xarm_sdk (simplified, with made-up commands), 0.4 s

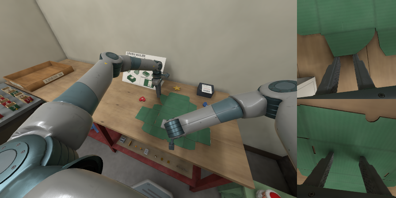R 513 45 19, 56 3 -83, -5 100 0, 60. L 759 248 30, -2 -17 -99, -100 -6 3, 29. Base. Head 26 43. Camera 127 38 598, 65 32 -68, 44 -90 0
right.set_servo_cartesian([513.2, 45.3, 19.1, -180.0, 34.3, -177.4])
right.set_gripper_position(397)
left.set_servo_cartesian([758.9, 248.0, 30.4, 178.2, -9.6, -86.1])
left.set_gripper_position(194)
base.move(0.0, 0.0, 0.0)
head.move(26.4, 43.0)

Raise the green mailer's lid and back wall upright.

right.set_servo_cartesian([512.6, 45.7, 5.5, -180.0, 33.0, -176.3])
left.set_servo_cartesian([760.1, 214.2, 49.3, 179.9, -20.2, -86.4])
left.set_gripper_position(197)
base.move(0.0, 0.1, 0.0)
